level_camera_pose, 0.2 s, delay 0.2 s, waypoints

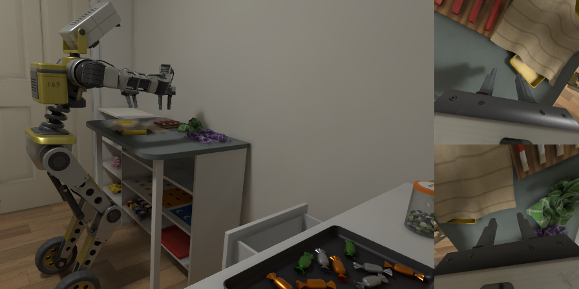R -285 201 1690, 0 100 0, 77 0 64, 44. L -520 228 1888, 30 92 -24, -49 -7 -87, 40. Base. Camera 1142, 2 23 97, 100 -7 0
R429550673500600500577500564044 L370557722530592476451493413040 B500500500

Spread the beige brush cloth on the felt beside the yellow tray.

R429550673500600500577499564044 L384556715515597482435496424040
